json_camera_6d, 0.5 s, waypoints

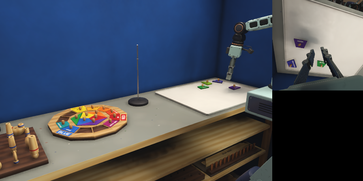R 565 -91 1397, -11 93 35, -49 25 -83, 29. Base. Camera 448, -2 -95 -30
{"arm": {"position": [0.565, -0.091, 1.397], "rotation": [0.863, 0.259, -0.433, -0.493, 0.253, -0.832], "gripper": 0.029}, "base": [0.000, 0.000, 0.000]}

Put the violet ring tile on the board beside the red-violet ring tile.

{"arm": {"position": [0.629, -0.075, 1.469], "rotation": [0.883, 0.269, -0.384, -0.451, 0.262, -0.853], "gripper": 0.029}, "base": [0.000, 0.000, 0.000]}
